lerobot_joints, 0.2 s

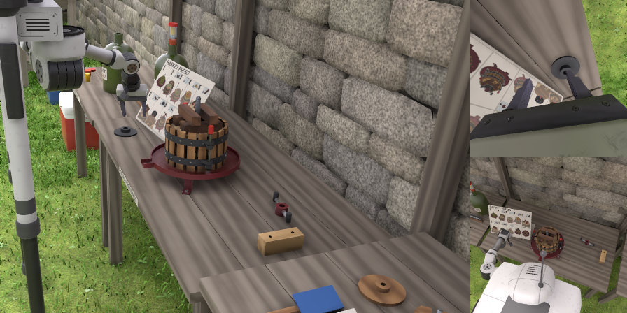R joints -100 95 109 94 102 60 112, 573 501 115, 15 26 -95, -93 36 -5, 67. Torso joints 669. Base. Camera 61 -1405 794, 42 82 -40, 90 -42 7
{"j1.pos": -100.4, "j2.pos": 94.8, "j3.pos": 109.5, "j4.pos": 93.7, "j5.pos": 102.2, "j6.pos": 60.3, "j7.pos": 112.3, "grip.pos": 61, "t1.pos": 668.7, "forward.pos": 0.0, "left.pos": 0.0, "turn_left.pos": 0.0}

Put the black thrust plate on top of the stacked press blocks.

{"j1.pos": -100.3, "j2.pos": 92.6, "j3.pos": 112.5, "j4.pos": 88.7, "j5.pos": 106.4, "j6.pos": 56.3, "j7.pos": 116.1, "grip.pos": 61, "t1.pos": 668.7, "forward.pos": 0.1, "left.pos": 0.2, "turn_left.pos": 0.0}
